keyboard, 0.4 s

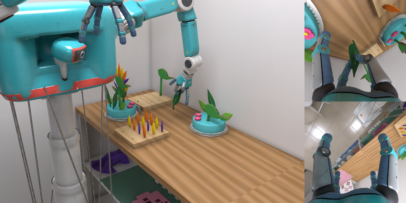R -111 135 792, 0 100 0, 82 0 57, 126, tips 0 -73 123, 72 0 123, 0 72 123, -72 0 123. L 136 565 1531, -27 88 38, -82 0 -57, 0, tips 0 4 123, 76 0 122, 0 -7 123, -76 0 122. Base. Camera 738, 0 37 93, 100 1 0

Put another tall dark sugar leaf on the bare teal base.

B 36 0 0.0
